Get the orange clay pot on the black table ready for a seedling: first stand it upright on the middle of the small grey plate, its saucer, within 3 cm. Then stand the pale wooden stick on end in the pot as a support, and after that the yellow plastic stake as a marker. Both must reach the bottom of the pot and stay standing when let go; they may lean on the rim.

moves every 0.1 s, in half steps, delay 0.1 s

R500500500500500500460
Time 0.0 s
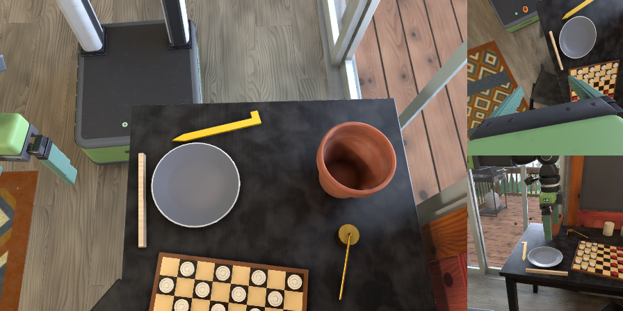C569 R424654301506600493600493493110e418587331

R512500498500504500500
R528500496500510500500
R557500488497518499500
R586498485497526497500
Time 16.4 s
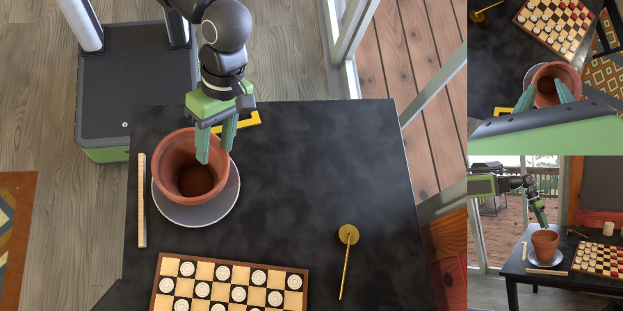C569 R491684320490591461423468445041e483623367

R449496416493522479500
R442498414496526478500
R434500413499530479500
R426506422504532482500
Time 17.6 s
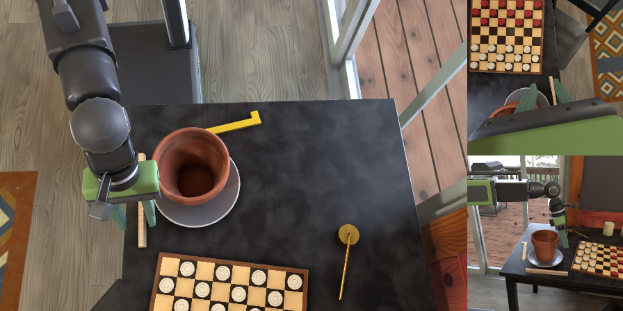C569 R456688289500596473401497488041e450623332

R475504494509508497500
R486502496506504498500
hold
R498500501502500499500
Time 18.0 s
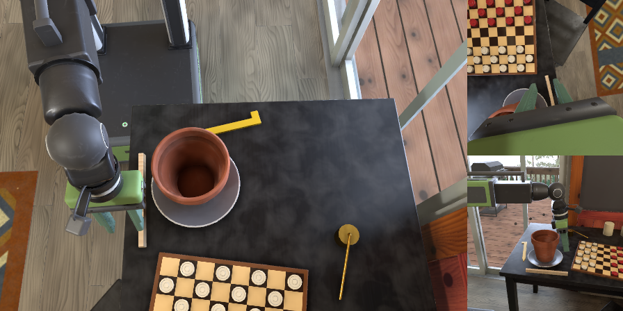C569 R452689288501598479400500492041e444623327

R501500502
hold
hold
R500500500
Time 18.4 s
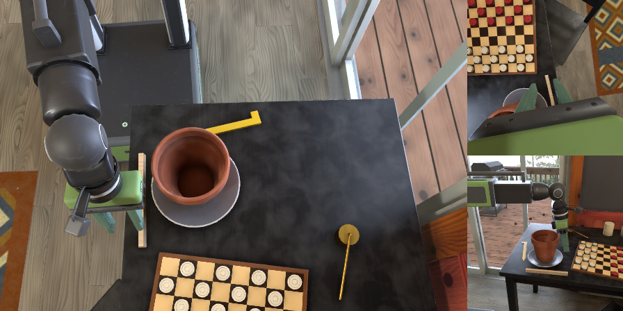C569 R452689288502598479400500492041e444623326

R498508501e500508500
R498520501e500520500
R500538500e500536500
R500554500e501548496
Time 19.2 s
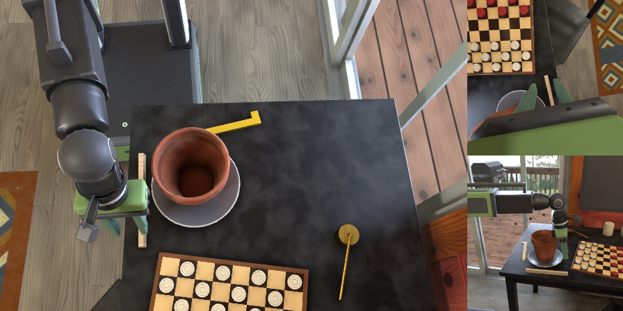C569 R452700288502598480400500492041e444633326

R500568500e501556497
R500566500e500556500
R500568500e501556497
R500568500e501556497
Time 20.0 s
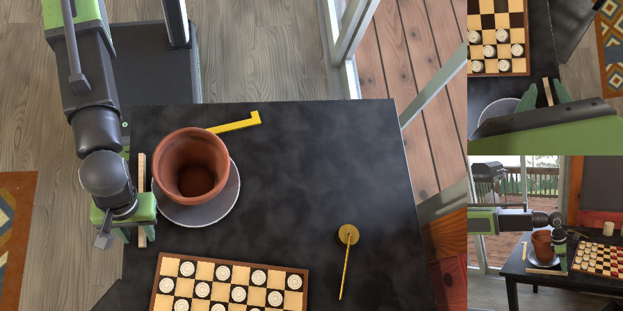C569 R452720288502598480400500492041e444653326

hold
hold
R500504500
R500516500e502516499
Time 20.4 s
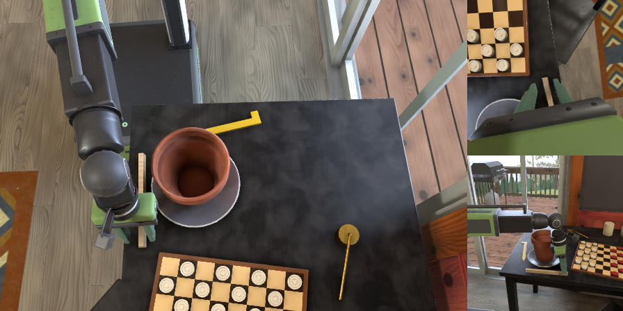C569 R452720288502598479400500492041e444655326

R500530500e502530499
R499540498e502540499
R499536498e502536499
hold
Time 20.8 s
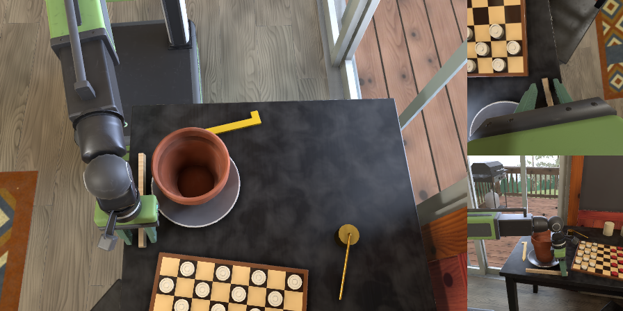C569 R452725288502598479400500492041e444659326

R500508500
hold
hold
R500500500500500500460
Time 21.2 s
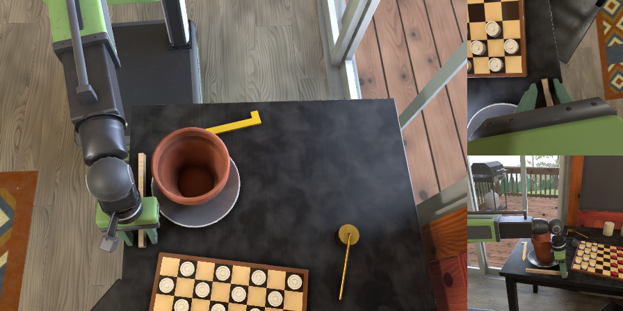C569 R452727288502598479400500492041e444661326

hold
hold
hold
hold
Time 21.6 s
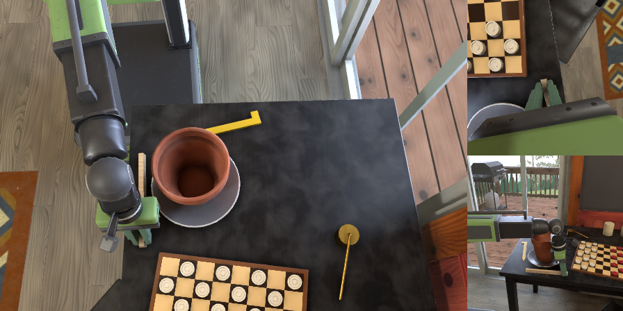C569 R452727288502598479400500492014e444661326

hold
hold
hold
R500498500
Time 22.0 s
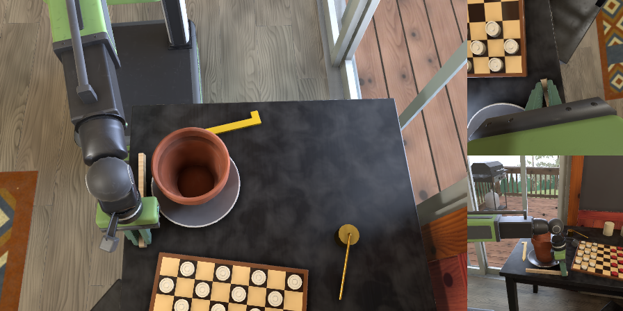C569 R452727288502598479400500492014e444661326

R500492500e500492500
R500480500e500480500
R500464500e500464500
R500448500e501452502
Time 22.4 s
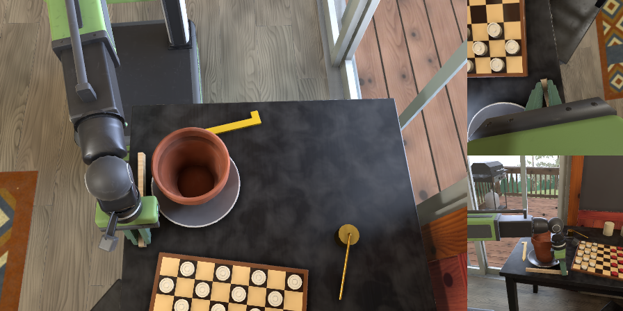C569 R452725288502598479400500492014e444660326

R500434500e500446506
R500430500e500444506
R500430500e500444506
R500430500e499444504
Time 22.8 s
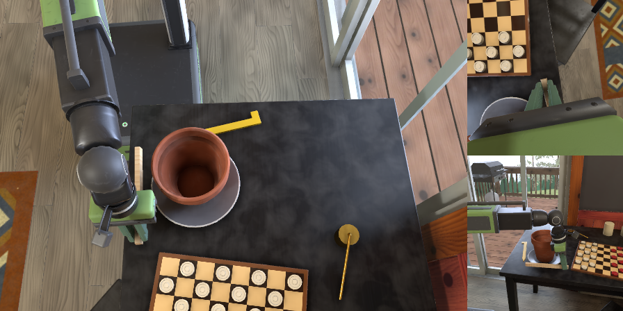C569 R452717288502598478400500492014e444651327

R500432500e501444502
R500430500e501444502
R500432500e500444500
R500432500e500444500
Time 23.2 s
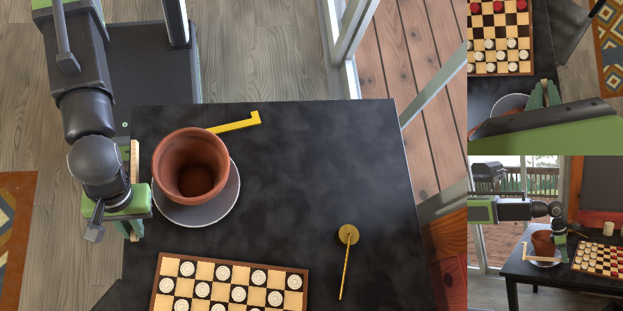C569 R452707288502598478400500492014e444641327

R500432500e500444500
R500432500e500444500
R500432500e500444500
R500438500e501444497
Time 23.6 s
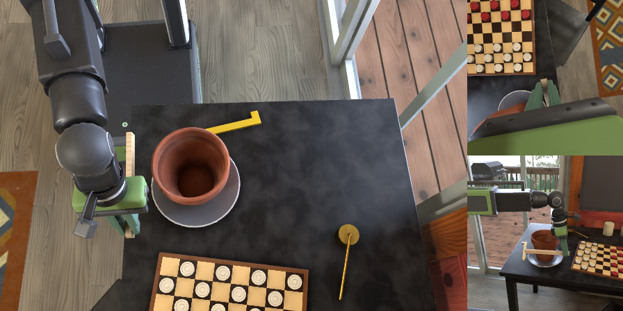C569 R452695288502598478400500492014e444631327

R500448500e502446493
R500462500e502462493
hold
hold
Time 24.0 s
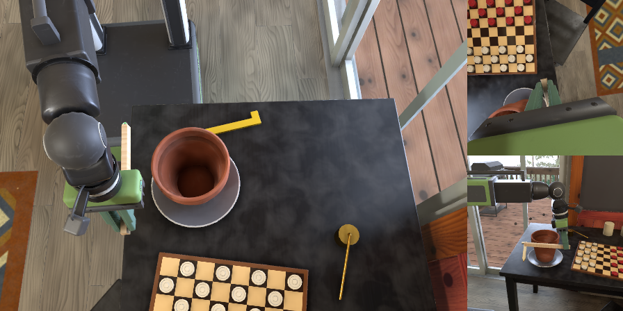C569 R452687288502598479400500492014e444622326

hold
R504500499497504503500
R504496499493510509500
R505492496486514515500
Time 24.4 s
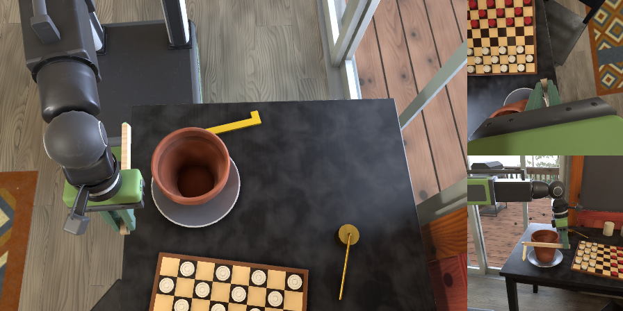C569 R452687288501598479400500493014e445621327

R506486492479518520500
R499478492474522524500
R493470492471524527500
R489462493469522528500
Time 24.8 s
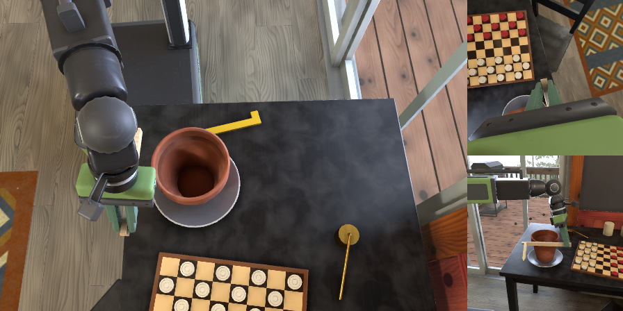C569 R452684287486594468401487506014e452622331

R487456494469520528500
R485448493467520526500
R482444498467520526500
R482436496464518525500
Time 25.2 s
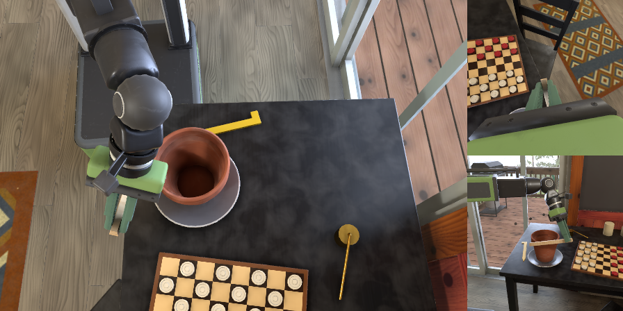C569 R450678286469584456405475519014e461622338

R485432499464516525500
R484426503464516525500
R488424508464516523500
R496420512460516520500
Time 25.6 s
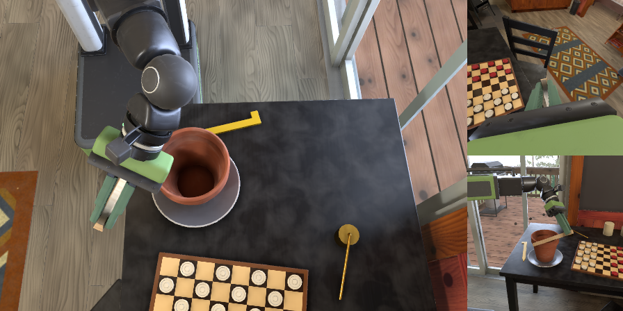C569 R447666286450566443413466537014e468622345

R502418518460516518500
R511418526458516515500
R521424535458518508500
R539434544457518498500
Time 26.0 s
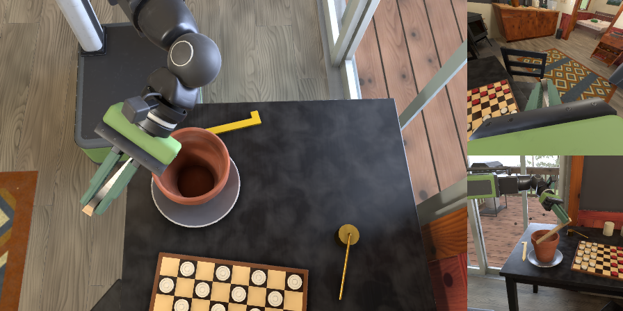C569 R448652290439546435421469553014e474622353

R556452550461516490500
R567476553468514482500
R569498552477512476500
R561512542485508476500
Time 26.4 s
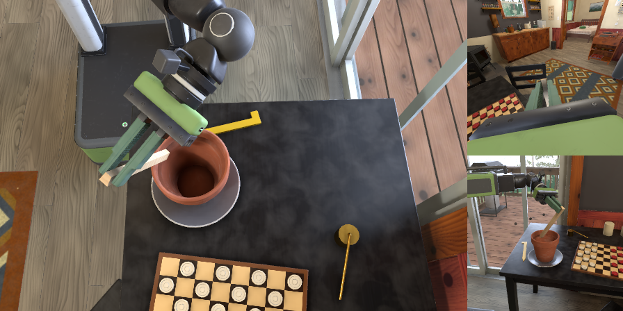C569 R457645298435535432425487565014e484622362

R548518534493506479500
R533516522497504484500
R520512514
hold
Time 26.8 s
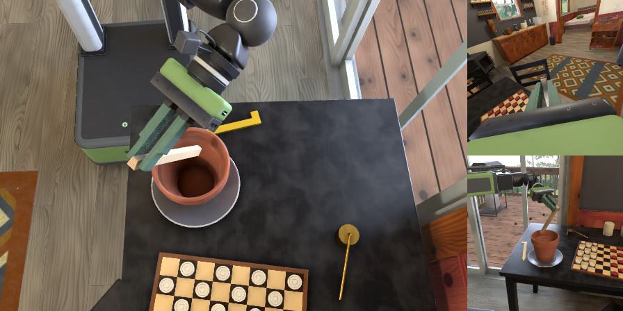C569 R465647304437538433427499568014e491622367

hold
R500500500
hold
hold
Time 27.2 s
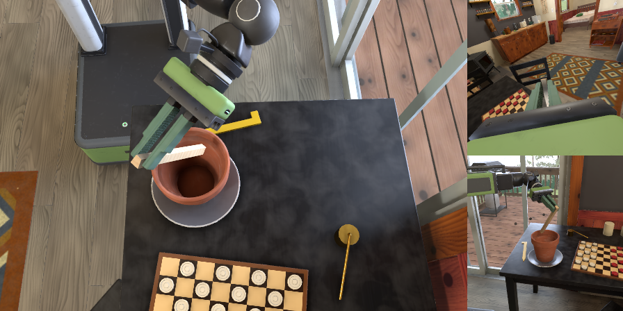C569 R466648304437539433427500568014e491622368

R500502500
R500512500e500512500
R500528500e500528500
R500546500e500544500
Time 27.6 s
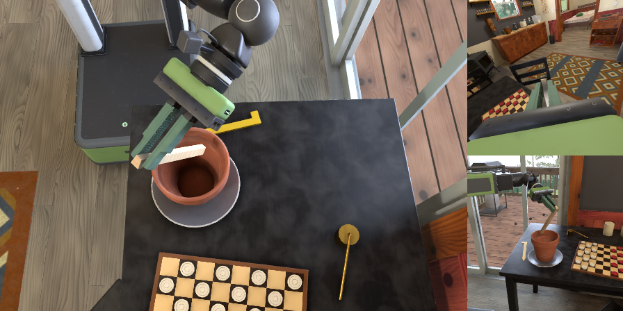C569 R466649304437539433427500568014e491622368

R500560500e499554498
R500570500e497556497
R499568498e499556496
R499564498498500501500e499556498
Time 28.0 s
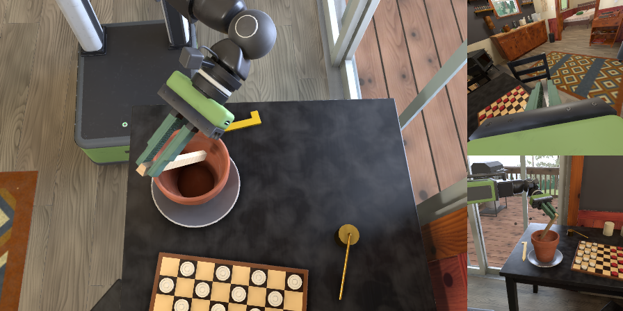C569 R466657304437540433427500568014e491630367

R500562500e499556498
R500562500e500556500
R500562500e500556500
R502562499e500556500
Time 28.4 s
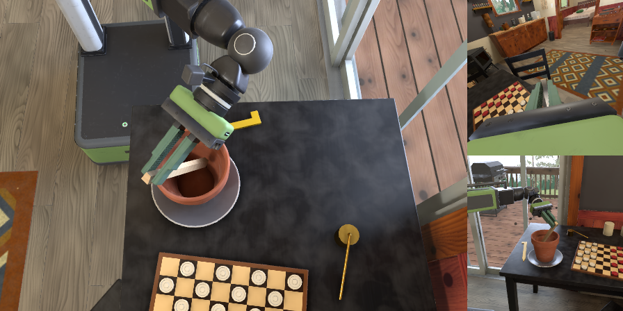C569 R466669304437540433427500568014e491640367

R500560500e500556500
R500558500e500556500
R500548500e501556502
R500536500e503542501
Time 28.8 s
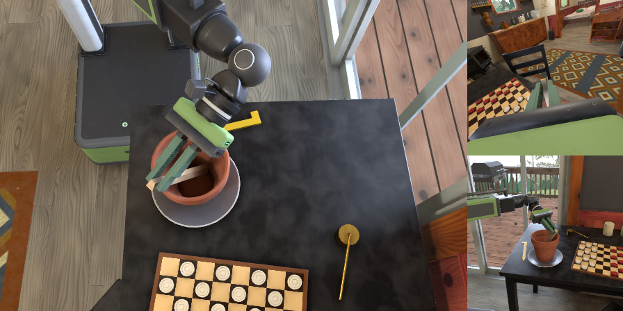C569 R466678304437540433427500568014e491650367

hold
hold
hold
R500500500500500500540
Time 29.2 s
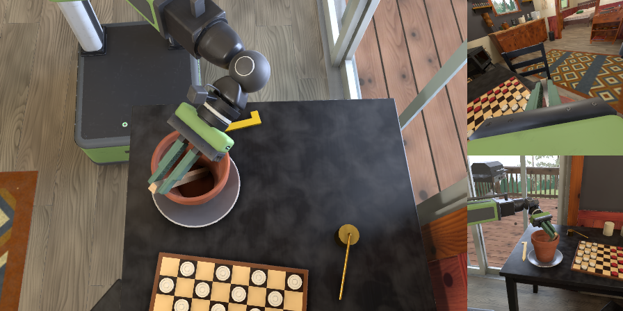C569 R466682304437539433427500568014e491656368

R500500500500500500540
R500500500500500500538
hold
hold
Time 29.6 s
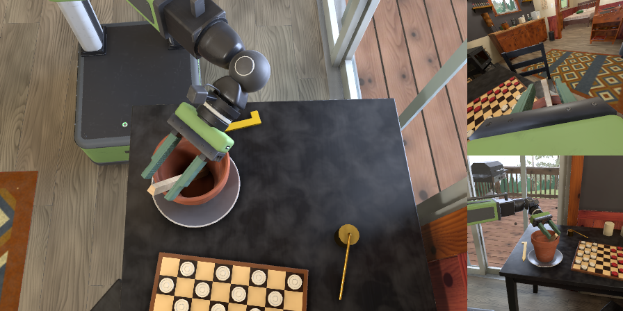C569 R466682304437539433427500568056e491656368

hold
hold
R507500502
R517496505498500501500
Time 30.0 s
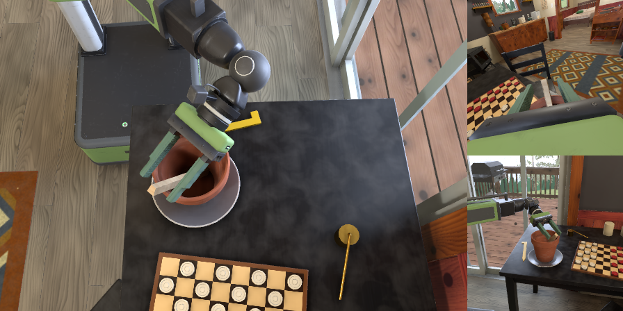C569 R466682304437539433427500568059e491656368

R536490506494498500500
R550486510492498501500
R569486514491498499500
R585488513490496497500
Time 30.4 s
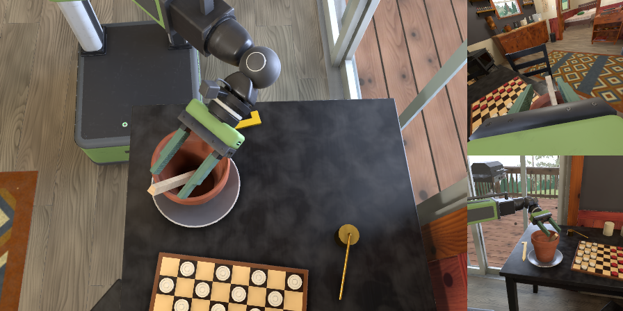C569 R472680305437537431426502568059e495656369

R597492511489496493500
R603496510490496491500
R609508508493496486500
R609516508496496482500
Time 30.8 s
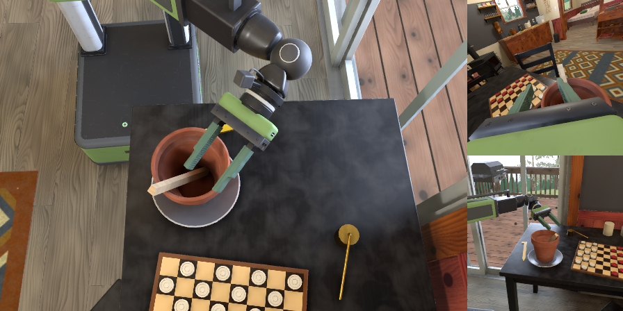C569 R489679307440535428425509566059e508656372

R606526507499498479500
R603538510504500475500
R592548514507504472500
R580560523512508468500
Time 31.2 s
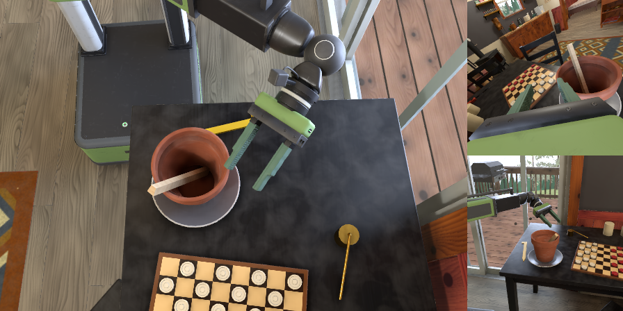C569 R505683309445540427426517565059e522656372

R561562529514512468500
R546564535517514469500
R529562545520516472500
R518562551522516473500
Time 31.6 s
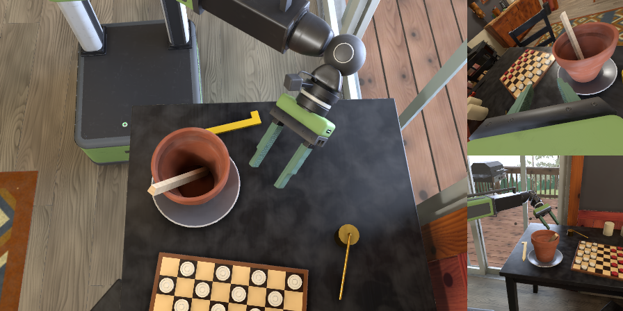C569 R518694314450557435436526572059e530656372

R506560559523518475500
R497556565524520477500
R493552570524520479500
R489552578527520480500
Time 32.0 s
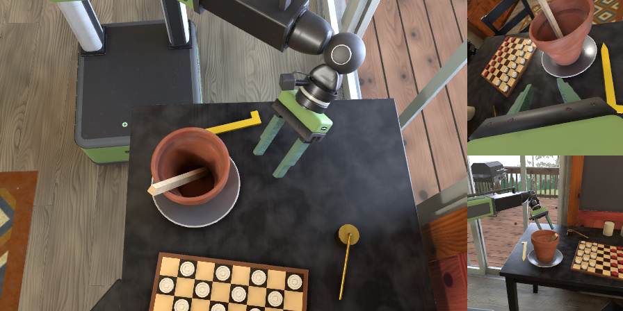C569 R519704324453571448448524582059e530656373

R489548582527520480500
R484544588528520482500
R486540592528520482500
R484538599530520483500
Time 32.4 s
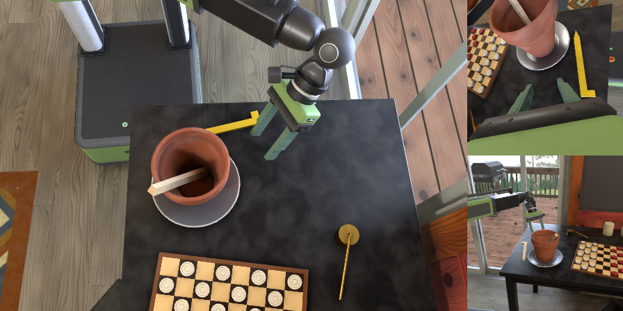C569 R517711338457583465460517590059e526656375

R489532595528518484500
R493528589526516484500
R496520573521514486500
R497514558518510490500
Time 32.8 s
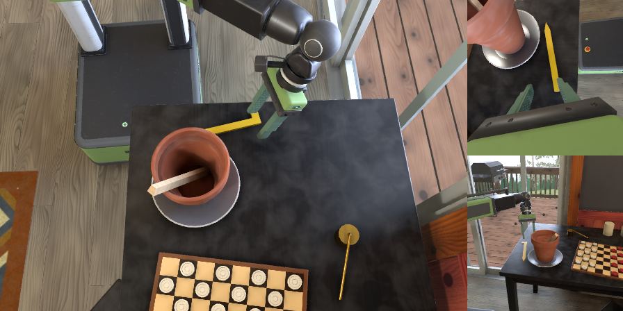C569 R515717354463591483471506596059e520656379

R501510538512508492500
R501506521
hold
hold
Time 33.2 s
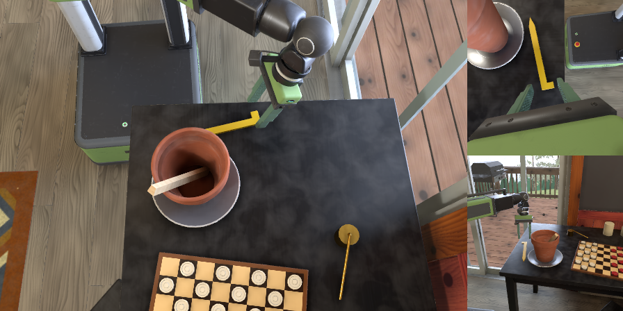C569 R515718361466594490475501597059e517656381

R501500504502500499500
hold
R501500502
hold
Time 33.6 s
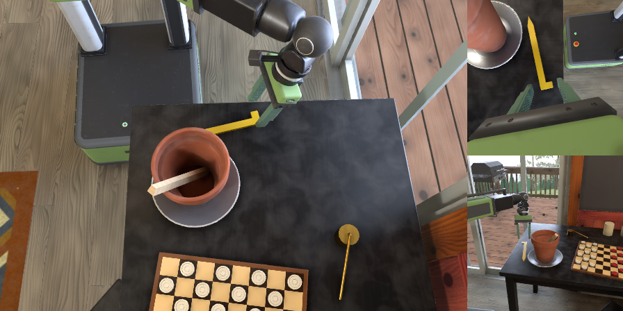C569 R515719361466594491475500597059e517656382

R499502498
R500512500e500512500
R500524500e500524500
R500532500e500534500
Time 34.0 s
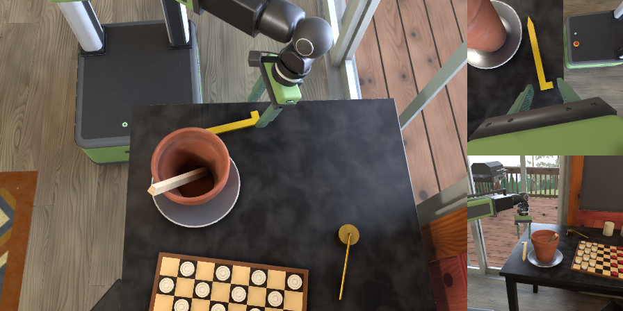C569 R515719361467594491475500597059e517656381

R500528500e500530500
hold
hold
hold
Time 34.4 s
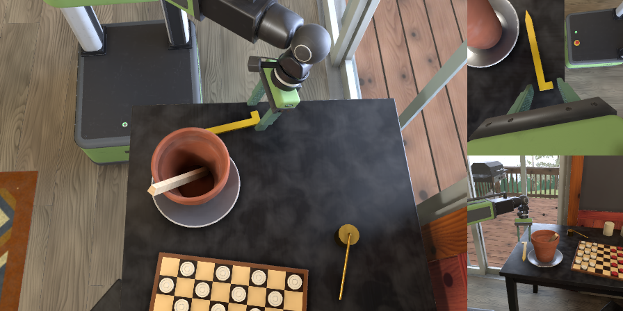C569 R515724361466594491475500597059e517661381

hold
R500506500502500493500
R499512498504500486500
R497518499507500476500
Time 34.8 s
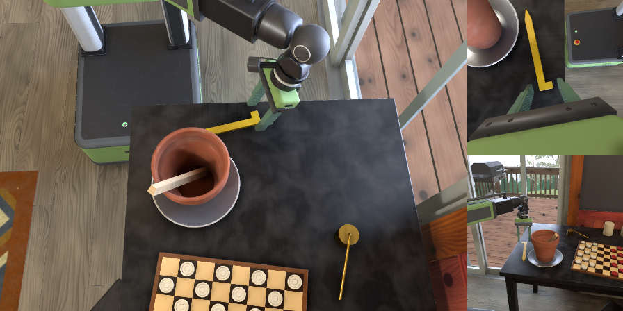C569 R515724361468594492475500597059e517661381

R498518501509500471500
R499514498507500472500
R503510501507500476500
R497504499
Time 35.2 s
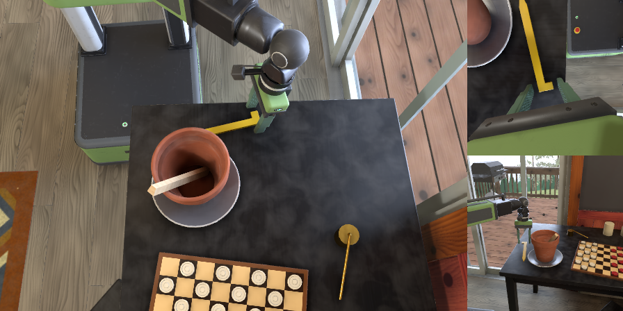C569 R515727361483598496475500597059e508661380

R501502502503500490500
hold
hold
hold
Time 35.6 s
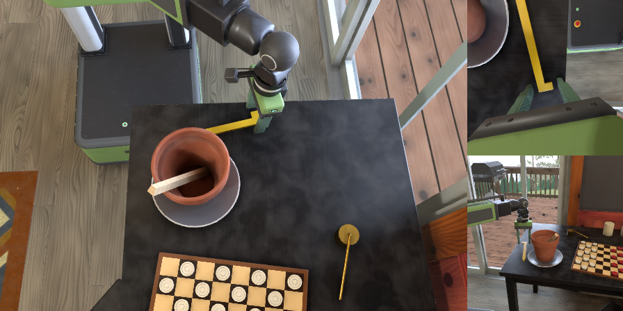C569 R515727362489599497475500597059e503661379

R499500498500500500460
R499500498500500500460
R500500500500500500460
R500500500500500500464
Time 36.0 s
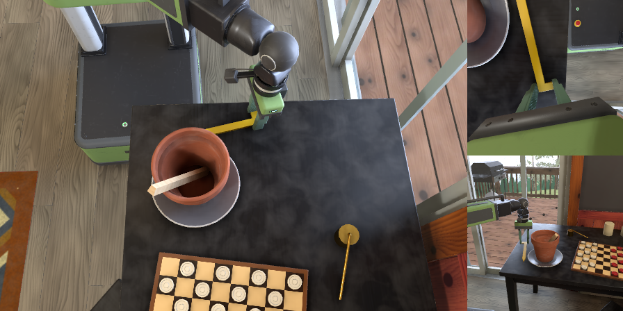C569 R515727361489599497475500597036e503661379

hold
hold
R500498500
R500490500e500490500
